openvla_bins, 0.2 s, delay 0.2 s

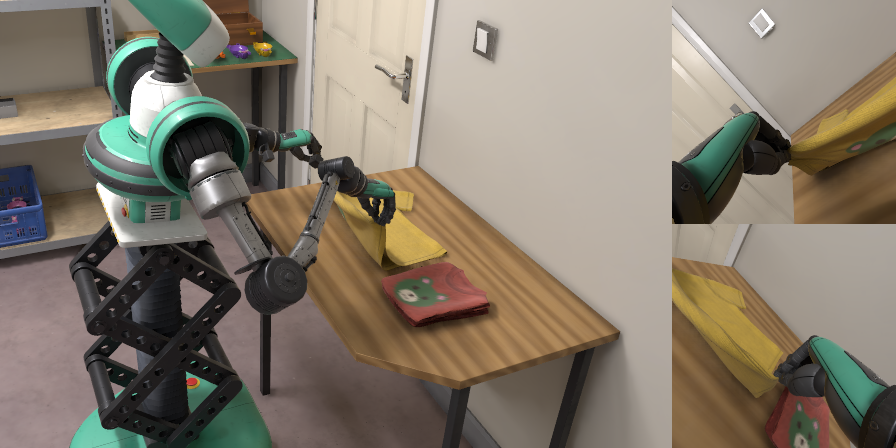R 94 -14 1773, 12 81 58, 76 -45 47, 0, tips 12 50 122, 22 52 126, 3 49 125, -12 47 122, -28 49 109. L -54 -178 2105, 51 58 63, -78 62 7, 0, tips 14 -46 123, 22 -52 126, 3 -45 123, -13 -47 122, -28 -49 110. Base. Camera 1799, 5 -86 -51

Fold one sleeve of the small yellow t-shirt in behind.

116 142 130 123 121 134 0 128 128 128 128 128 128 128 128 128 128 128 128 128 128 128 120 137 129 128 128 128 0 128 128 128 128 128 128 128 128 128 128 128 128 128 128 128 128 128 128
